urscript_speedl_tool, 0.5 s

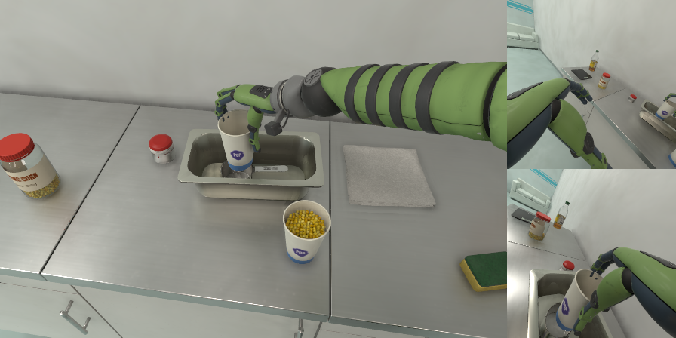R -34 497 559, -26 94 23, -72 -35 61, 86, tips 15 -12 144, 23 89 144, 6 90 144. L -264 382 -38, 36 68 64, 85 5 -53, 118, tips 15 27 141, 23 -110 144, 6 -110 144. Camera 675, -1 74 67, 100 1 0

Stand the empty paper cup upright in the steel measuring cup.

speedl(in_tool([0.012, -0.029, 0.094, -0.01, -0.01, 0.00]), a=5) # right
rq_move(100) # right
set_thumb([0.000, 0.000, 0.000]) # right
set_index([0.000, 0.000, 0.000]) # right
set_middle([0.000, 0.000, 0.000]) # right
speedl(in_tool([0.000, 0.000, 0.000, 0.00, 0.00, 0.00]), a=5) # left
rq_move(0) # left
set_thumb([0.000, 0.000, 0.000]) # left
set_index([0.000, 0.000, 0.000]) # left
set_middle([0.000, 0.000, 0.000]) # left
